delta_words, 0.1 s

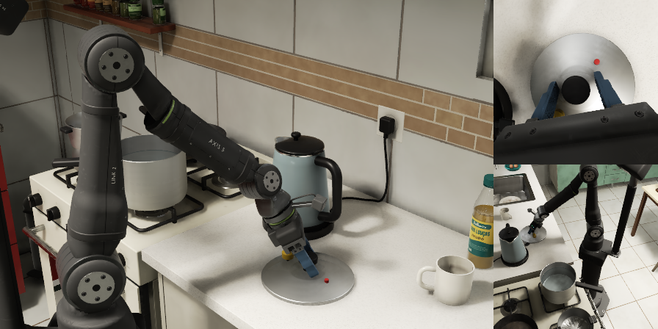R 129 777 1243, 49 87 1, 0 1 -100, 62. Camera 819, -1 40 92, 100 1 0

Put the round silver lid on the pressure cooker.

R right 0 close 40
